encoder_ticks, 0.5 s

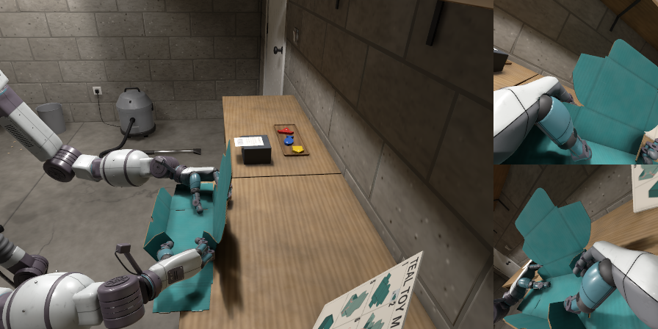R joints 35 17 11 88 78 -72 12, 736 -236 903, -3 93 -37, 100 3 -2, 59, tips 22 17 154, 29 94 154, 6 99 154. L joints 38 11 -21 88 47 -21 32, 826 -29 897, 36 -85 -38, -92 -26 -30, 57, tips 22 5 153, 29 -64 153, 6 -80 154. Torso joints 501. Base. Camera 834 -929 1568, 8 85 -51, 100 -9 1
2452,2239,2173,3048,2933,1230,2182,59,22,17,154,29,94,154,6,99,154,2486,2172,1804,3055,2585,1804,2413,57,22,5,153,29,-64,153,6,-80,154,501,0,0,2048

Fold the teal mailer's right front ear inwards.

2445,2234,2171,3064,2924,1238,2193,91,21,1,152,30,111,154,6,115,154,2495,2193,1772,3035,2612,1846,2375,62,-11,11,144,29,-63,153,6,-80,154,499,0,0,2048
